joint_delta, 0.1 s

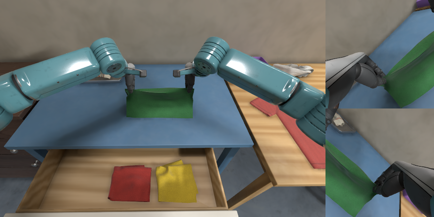R joints 84 24 -70 85 41 -78 55, 654 -101 889, 4 0 -100, 100 4 4, 0, tips 15 34 125, 20 49 125, 5 49 126. L joints 90 28 -79 86 46 -74 60, 654 123 886, 3 0 -100, -100 0 -3, 0, tips 13 -35 125, 19 -50 125, 3 -50 125. Torso joints 218. Base. Head 0 47. Camera 186 0 1270, 68 0 -73, 0 -100 0

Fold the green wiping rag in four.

R512505506517512479502500t502517494i499489495m500493497 L513506507518513479501500t504483494i501512495m501504498 B500500500
